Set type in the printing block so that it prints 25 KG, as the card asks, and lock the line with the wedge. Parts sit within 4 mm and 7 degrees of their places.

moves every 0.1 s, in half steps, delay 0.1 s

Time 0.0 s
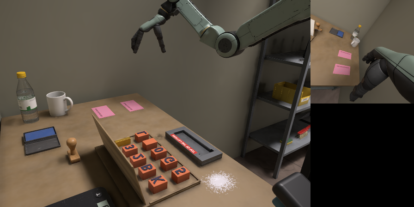C523 R493546528500600500401500489115t519487648i527625649m505626650r484626645e577532487

hold
Rm500498500
Ri497500500m500477498r500488501
Ri495500500m501448482r500451492
Ri493500499m502435455r502429465
Rm502452449r503438437
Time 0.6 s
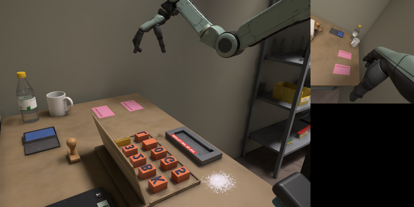C523 R493546528500600500401500489100t519487648i524625649m506587641r483594644e577532487

Rm502478463r503470443
hold
Rm501498492r500500491
Ri499500500m500500494r500500498
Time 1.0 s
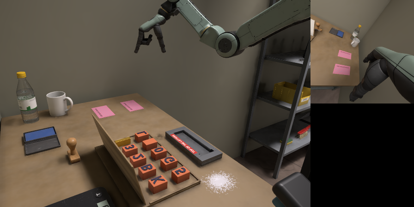C523 R493546528500600500401500489080t520487647i520621650m508553595r486548581e577532487

R500502486500498500500t500503501i500497500
R501506464500494500500t500507501i500494500
R500510437500492500500t500510501i500491500
R501514413500492500500t500511501i500491500
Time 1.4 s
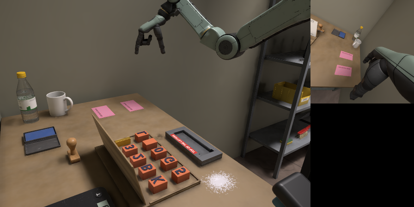C523 R493548521500600500401500485070t520494649i520614650m508553590r486548580e577536483

R499516399500490500500t500511500i500490500
R500518395500490500500t500511500i500489500
R500518395498490500500t500510500i500489500
R500518393498490498500t500510500i500496500
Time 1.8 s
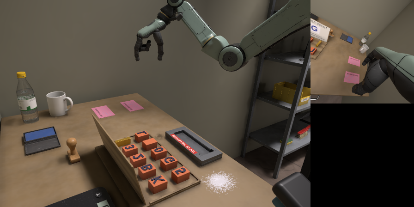C523 R492551501499600501402500479053t520506649i520602650m508553590r486548580e578543474

R500520395498488498500t500509500i500496500
R502524395498488500500t500502500i500495500m500500499r500500499
R502526395500490500500t500512499i501483498m500500497r500500497
R499526397500490500500t500500499i500499500m500499500r501500500
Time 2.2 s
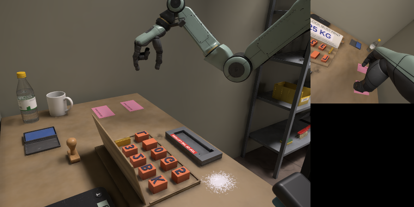C523 R492556478500600500404500471041t520514649i520596650m508553589r486548579e580550462

R499528397498488500500t500502500i500501500m500500501r500500501
R501532397498488500500t500497500i499508501
R501536399498488500500
R499536399498490500500
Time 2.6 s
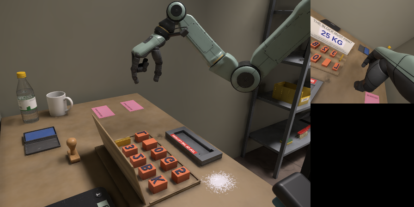C523 R492563452500600500408500462038t520516649i520595650m508553590r486548580e584557448

R501536399500490500500
R501538401500490500500
R501540401498490500500
R501540401498490502500
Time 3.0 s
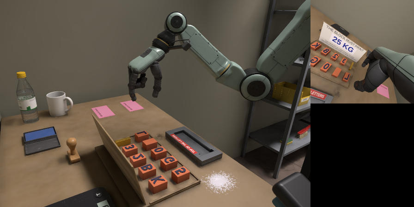C523 R492572430501600500411501455039t520516649i519596650m508553590r486548580e588560438

R501540401500490502500
R501540401500492500500
R498542405498494500500
R498550411
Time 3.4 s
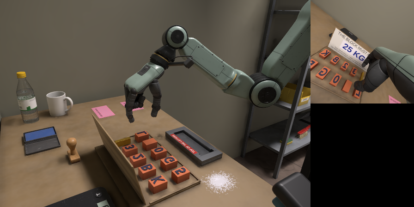C523 R491579411501600501413501450039t520516649i519596650m508553590r486548580e590562432

R493560427498498502500
R489568446
R488564468
R488550484
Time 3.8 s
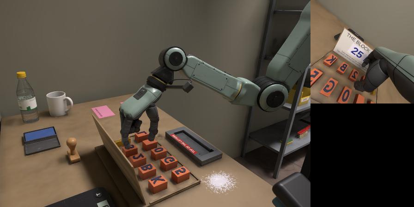C523 R490593396501600500414501449039t520516649i519596650m508553590r486548580e593563426

R493532495
hold
R500502502
hold
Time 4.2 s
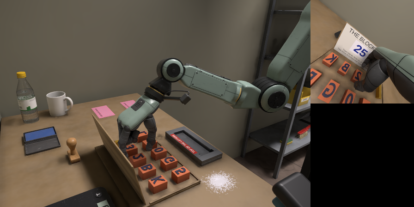C523 R488599395500600500414500449039t520516649i519596650m508553590r486548580e594563426

hold
R500510502t500504500i500497500
R500520502t500506500i500495500
R500524500t500506500i500495500
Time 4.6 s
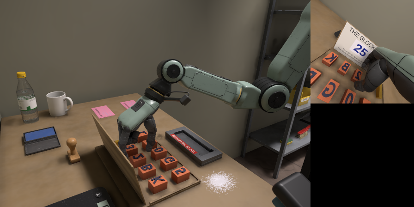C523 R488601395500600500414500449035t520519649i519594650m508553590r486548580e595564426

R500520500t500504500i500494500
R500514500t500503500i500494500
R500510500t500503500i500494500
Rt500503500i500494500
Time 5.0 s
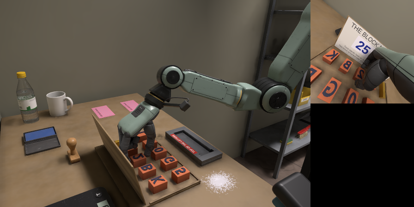C523 R488605395500600500414500449027t520523649i520587650m508553590r486548580e595564426

Rt500498500i501493500
Ri500497500
R500496500t500505500i500495499m500500499r500500499
R500478500t501512499i501492498m500500496r500500497
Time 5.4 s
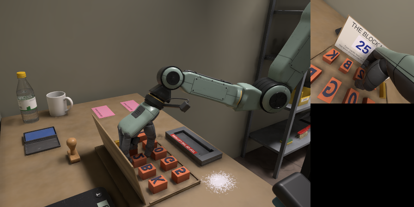C523 R488605395500600500414500449027t519522649i520583650m508553589r486548580e595564426

R503460504t501515498i502487497r500500496
R516452518m500500496
R534454537t501514497i502485496m500500496r500500496
R553472557m500500496
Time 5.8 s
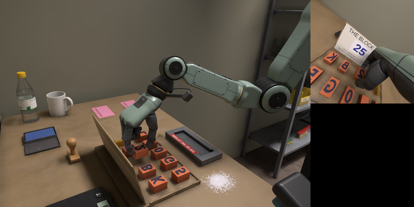C523 R491596398500600500414499449024t520525649i520583650m508553585r486548576e595564426

R565492573m500500496r500500497
R571500578i502486497m500500496r500501497
R571502578
R571502578m500500497r500501497
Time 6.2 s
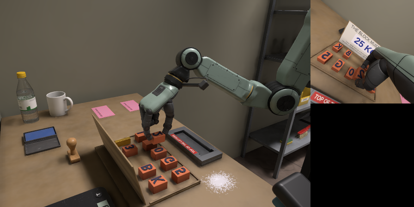C523 R505594413499600499414499449024t520524649i520582650m508553580r486549572e607568431

R571502578m500500497r500501497
R569504576
R564506569m500501498r500501498
R550508553
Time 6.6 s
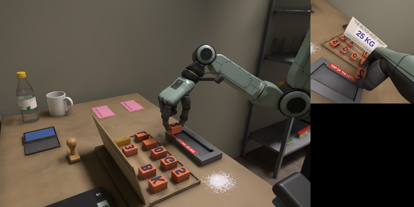C523 R520594429499600499414499449024t520525648i521582650m508553577r486550569e620572434

R532510534
R516508518
R505504505502500498500
R500500500
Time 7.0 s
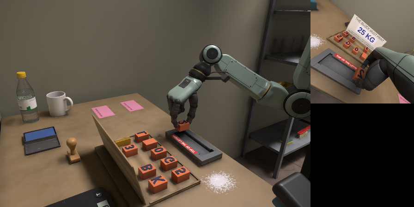C523 R526596436500600499414499449024t520525648i521582650m508554576r486551568e626572434

hold
hold
hold
R498508500
R498514500498502500500
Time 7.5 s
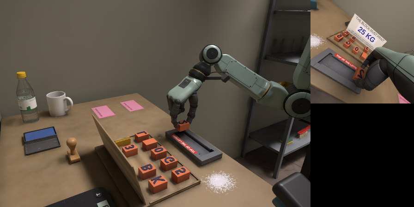C523 R526596436500600500414500449024t520525648i521582650m508554576r486551568e625572434

R500520500
R500524502
R499524504
R497520504
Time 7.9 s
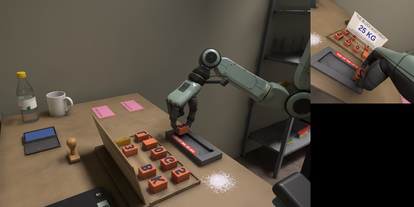C523 R526600436500600499414500449024t520525648i521582650m508554576r486551568e627573434

R497514506
R497508508
hold
hold
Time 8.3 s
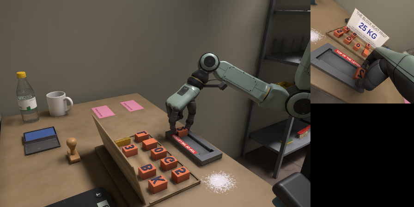C523 R525603437500600499414500450024t520525649i521582650m508554576r486551568e627573434

hold
R500502500t500507499i501493499r500501500
Rt501500500i500499500r500500501
Rt500499500i500501500r500499500
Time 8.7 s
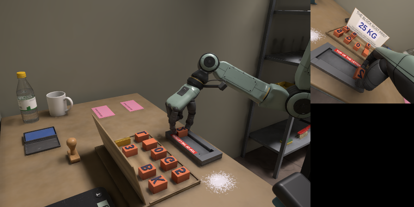C523 R525603437500600499414500450025t520524649i521583650m508554576r486551568e627573434

Rr500499500
R500498500t500499500i500501500
R500494500i500501500
R500476498t500495500i500505500m500500501
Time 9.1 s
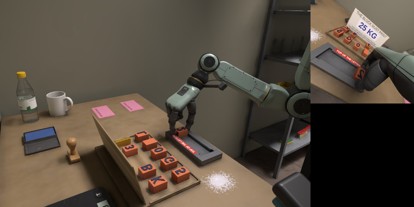C523 R525603437500600499414500450028t520522649i521585650m508554576r486550568e627573434

R499460492t499492500i499511499m500499506r500499505
R495464459i499511500m500498509r500499506
R494478425t500496500m500498509r500500508
R492488404t500499500m500500507r500499507
